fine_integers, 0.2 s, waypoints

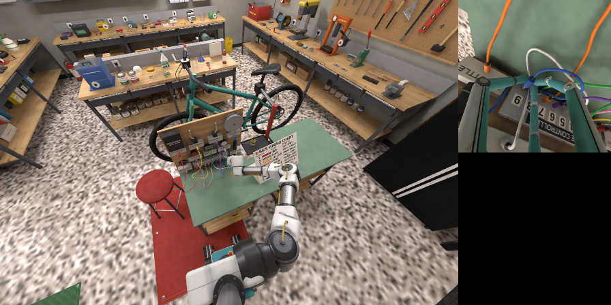R 722 -227 45, 58 9 -81, -15 99 0, 7, tips 0 -22 198, 3 2 200, -4 1 200. Base. Camera 12 -31 1167, 57 -17 -80, -30 -95 -1
72194,-22733,4463,-1919,25100,583,677,0,-2159,19778,315,154,19957,-413,105,19965,0,0,0

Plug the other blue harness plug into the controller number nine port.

72194,-22733,4263,-1921,25107,590,2462,0,-586,19349,-2202,-1235,18644,2111,-1188,18656,1,-1,0
